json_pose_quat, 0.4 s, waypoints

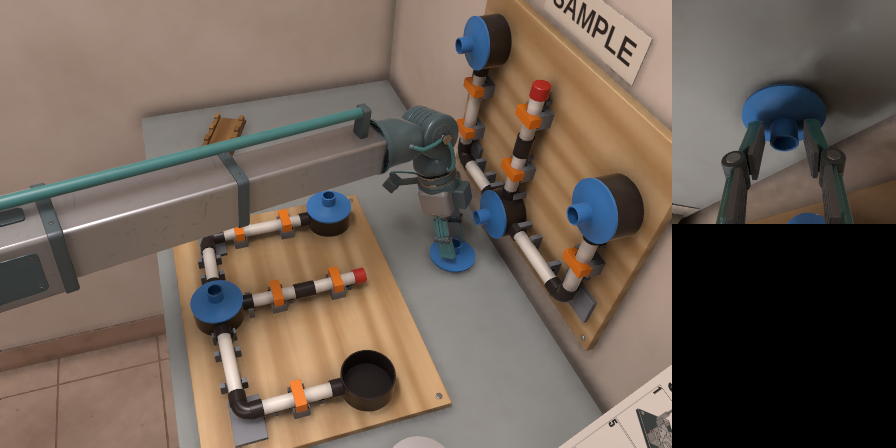R 930 160 887, 23 -23 -95, 70 71 0, 35. Base. Camera 525 -455 1662, 20 66 -72, 96 -28 1
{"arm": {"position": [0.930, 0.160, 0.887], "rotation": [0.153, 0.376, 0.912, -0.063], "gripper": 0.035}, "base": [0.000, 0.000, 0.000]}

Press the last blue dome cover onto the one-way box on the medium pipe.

{"arm": {"rotation": [0.151, 0.372, 0.913, -0.064], "gripper": 0.014}, "base": [-0.001, 0.000, 0.000]}
